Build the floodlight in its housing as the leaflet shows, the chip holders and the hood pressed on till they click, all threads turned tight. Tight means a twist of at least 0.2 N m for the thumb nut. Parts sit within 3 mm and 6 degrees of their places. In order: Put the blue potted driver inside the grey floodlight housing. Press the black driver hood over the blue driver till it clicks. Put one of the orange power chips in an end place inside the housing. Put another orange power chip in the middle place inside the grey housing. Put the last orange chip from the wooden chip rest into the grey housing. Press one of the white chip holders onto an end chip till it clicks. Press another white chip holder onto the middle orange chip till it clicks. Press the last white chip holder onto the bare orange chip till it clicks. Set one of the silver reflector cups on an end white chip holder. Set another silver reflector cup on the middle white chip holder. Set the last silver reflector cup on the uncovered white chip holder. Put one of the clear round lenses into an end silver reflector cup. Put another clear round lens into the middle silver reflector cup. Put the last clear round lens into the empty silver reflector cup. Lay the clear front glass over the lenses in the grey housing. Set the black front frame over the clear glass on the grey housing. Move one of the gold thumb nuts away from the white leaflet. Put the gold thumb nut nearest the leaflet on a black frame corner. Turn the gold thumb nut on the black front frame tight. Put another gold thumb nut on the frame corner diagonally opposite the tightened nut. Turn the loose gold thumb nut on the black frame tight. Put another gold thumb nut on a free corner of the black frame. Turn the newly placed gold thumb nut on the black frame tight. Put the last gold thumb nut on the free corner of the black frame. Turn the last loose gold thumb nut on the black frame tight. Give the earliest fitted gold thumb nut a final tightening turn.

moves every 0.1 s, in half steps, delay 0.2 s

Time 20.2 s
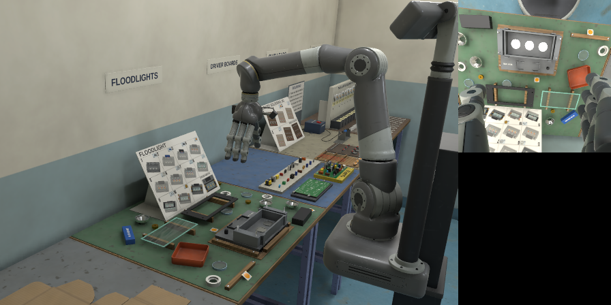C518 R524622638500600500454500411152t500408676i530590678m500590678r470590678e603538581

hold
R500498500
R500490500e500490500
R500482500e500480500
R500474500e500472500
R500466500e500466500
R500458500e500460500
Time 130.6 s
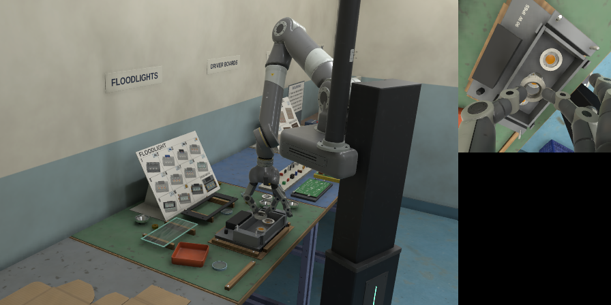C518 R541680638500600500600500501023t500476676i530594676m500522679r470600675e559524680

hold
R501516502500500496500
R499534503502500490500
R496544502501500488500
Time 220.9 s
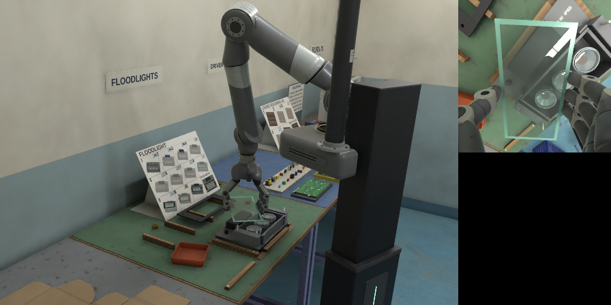C518 R526676635500600500600500505101t500435676i530558678m500559678r470559678e512512611

R543512503499548498500
R529510502499534498500
R518506501502520499500
hold
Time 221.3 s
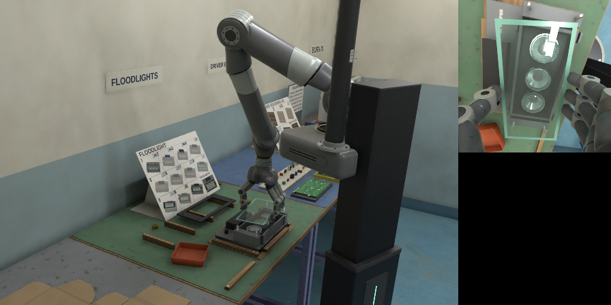C518 R540679636500600500591500458101t500435676i530558678m500559678r470559678e509518616

R499498498500500500500
hold
hold
R501504502501500502500
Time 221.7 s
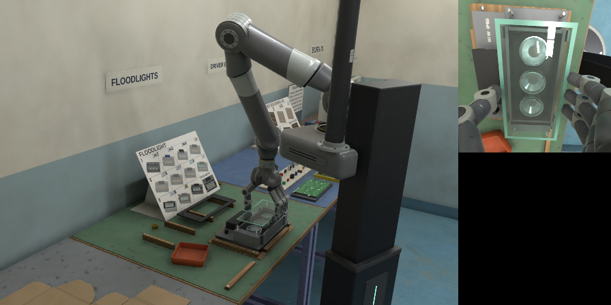C518 R542680636500600500586500450101t500435676i530558678m500559678r470559678e508520616

R502514504504500505500
R501522506505500506500
R500528504506502504500
R501526502503500503500
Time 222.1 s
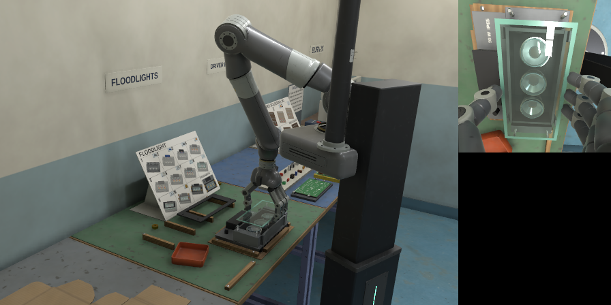C518 R542681637499600501586502450101t500435676i530558678m500559678r470559678e507523615

R501518497
R499510498
R498502496
R498500496
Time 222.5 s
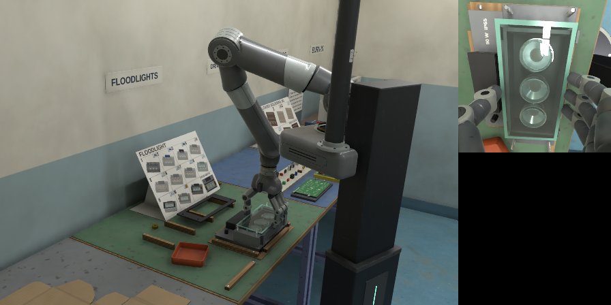C518 R542687637496600504586505450101t500435676i530558678m500559678r470559678e502531612

R499502498499500503500
R500502500497502503500
R503500501
R504502498497500499500
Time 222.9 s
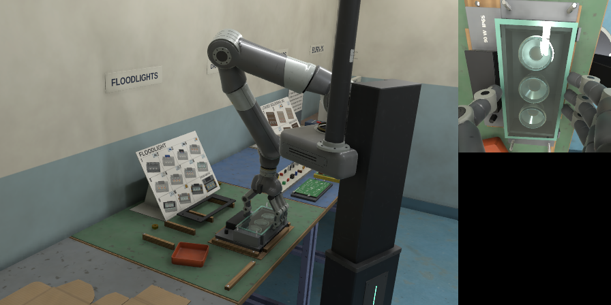C518 R542688636496600503586505450101t500435676i530559678m500559678r470559678e502533612

R502504499497500493500
R499504503
hold
hold
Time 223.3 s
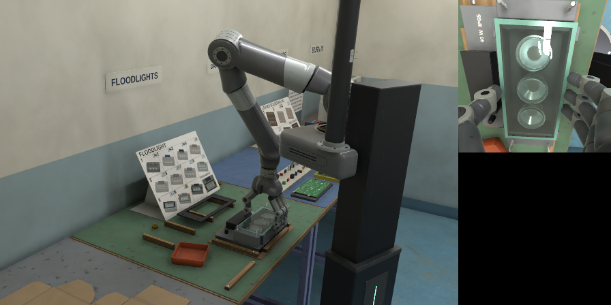C518 R542689636497600501586503449100t500435676i530558678m500558678r470559678e503532615

R500500500500500500500t500513501i500494500m500494500r500494500
Rt500504500i500498500m500498500r500498500
Rt500499500i500501500m500501500r500501500
Rt500498500i500502500m500502500r500502500
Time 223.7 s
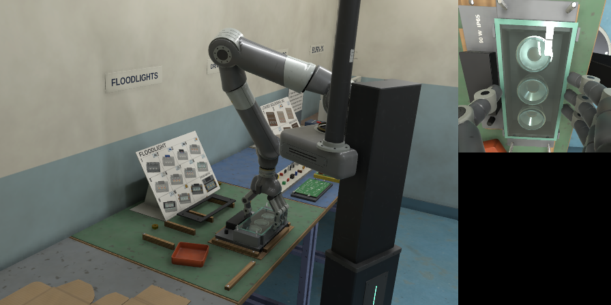C518 R542689637499600501586502449101t500434676i530558678m500559678r470559678e503532615

Rt500497500i500504500m500504500r500504500
Rt500496500i500505500m500505500r500505500
Rt500495500i500507500m500507500r500507500
Rt500498500
hold
Rt500501500
